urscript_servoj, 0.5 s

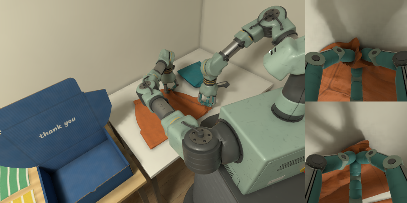R joints 111 11 -126 111 118 -63 -31, 420 -33 38, 0 0 -100, -75 66 0, 0, tips 0 -9 143, 7 4 143, -6 2 142. L joints 78 13 -77 56 -142 111 -96, 629 107 12, 1 0 -100, -20 -98 0, 9, tips 0 16 142, 10 -4 140, -10 -4 141. Torso joints 277. Base. Camera -182 371 785, 70 -13 -71, -30 -95 -11
servoj([1.9400, 0.1845, -2.2053, 1.9360, 2.0513, -1.0973, -0.5445]) # right
rq_move(255) # right
set_thumb([0.000, -0.009, 0.143]) # right
set_index([0.007, 0.004, 0.143]) # right
set_middle([-0.006, 0.002, 0.142]) # right
servoj([1.3577, 0.2276, -1.3471, 0.9782, -2.4706, 1.9337, -1.6801]) # left
rq_move(239) # left
set_thumb([0.000, 0.016, 0.142]) # left
set_index([0.010, -0.004, 0.140]) # left
set_middle([-0.010, -0.004, 0.141]) # left
set_torso([0.277])
set_base([0.000, 0.000, 0.0000])

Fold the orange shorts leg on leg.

servoj([1.9378, 0.1844, -2.2051, 1.9311, 2.0556, -1.0995, -0.5496]) # right
rq_move(206) # right
set_thumb([0.000, 0.015, 0.126]) # right
set_index([-0.023, -0.013, 0.115]) # right
set_middle([0.022, -0.013, 0.117]) # right
servoj([1.3506, 0.2274, -1.3491, 0.9734, -2.4713, 1.9279, -1.6803]) # left
rq_move(200) # left
set_thumb([0.000, 0.024, 0.147]) # left
set_index([0.021, -0.012, 0.147]) # left
set_middle([-0.021, -0.012, 0.146]) # left
set_base([0.000, 0.000, 0.0003])
